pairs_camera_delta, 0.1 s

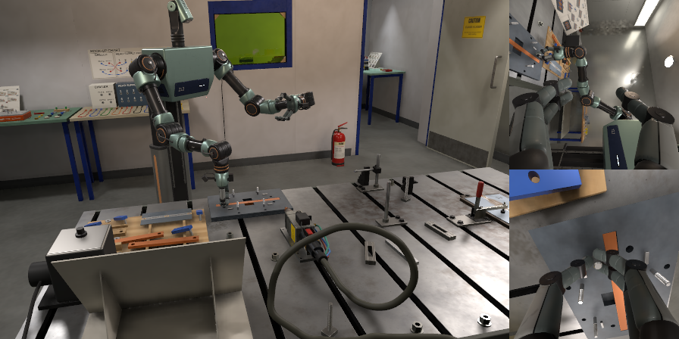R -128 141 1578, 4 92 39, -1 -39 92, 1, tips 0 -9 146, 12 6 146, -12 10 147. L 113 -284 1760, -66 31 -68, -11 -94 -32, 64, tips 0 41 146, 12 -40 147, -12 -40 147. Base. Camera 707, -4 -94 -34

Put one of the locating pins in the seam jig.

R: position x=+0 y=-13 z=-5 rotation rx=+0.0 ry=-0.2 rz=+0.0 grip=+5 thumb thumb_x=+0 thumb_y=-3 thumb_z=+0 index index_x=+0 index_y=+4 index_z=+1 middle middle_x=+0 middle_y=+4 middle_z=+0 | L: position x=+0 y=+0 z=+0 grip=-1 thumb thumb_x=+0 thumb_y=-1 thumb_z=+0 index index_x=+0 index_y=+0 index_z=+0 middle middle_x=+0 middle_y=+0 middle_z=+0 | base forward=+0 left=+0 turn_left=+0.0
